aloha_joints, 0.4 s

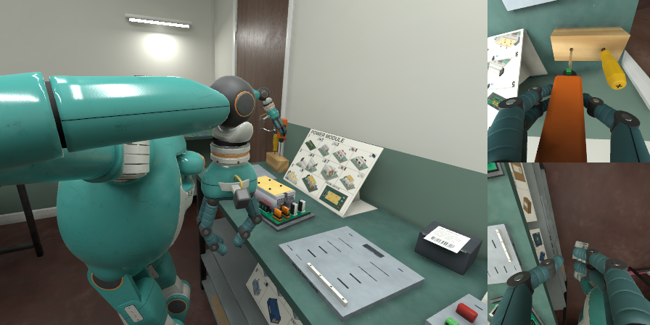R joints 101 122 -74 132 -65 92 19, 271 -397 222, 0 1 -100, -97 -25 0, 14, tips 0 -16 145, 12 14 146, -12 15 146. L joints 98 92 -86 65 -72 63 89, 585 581 226, 49 1 -87, -8 100 -4, 35, tips 0 24 144, 12 -28 147, -12 -28 147. Torso joints 466. Base. Camera 261 -755 482, 8 95 -31, 100 -8 2
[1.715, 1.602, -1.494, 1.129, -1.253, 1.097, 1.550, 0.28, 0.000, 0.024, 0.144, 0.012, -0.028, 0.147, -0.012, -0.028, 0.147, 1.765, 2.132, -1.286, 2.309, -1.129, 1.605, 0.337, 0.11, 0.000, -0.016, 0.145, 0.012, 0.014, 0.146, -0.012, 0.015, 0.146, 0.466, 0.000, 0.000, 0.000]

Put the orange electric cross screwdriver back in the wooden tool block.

[1.646, 1.606, -1.504, 1.174, -1.248, 1.011, 1.569, 0.16, 0.000, -0.004, 0.132, 0.012, -0.001, 0.137, -0.012, -0.002, 0.138, 1.764, 2.133, -1.287, 2.309, -1.129, 1.604, 0.336, 0.11, 0.000, -0.016, 0.145, 0.012, 0.014, 0.146, -0.012, 0.015, 0.146, 0.467, 0.000, 0.000, 0.000]
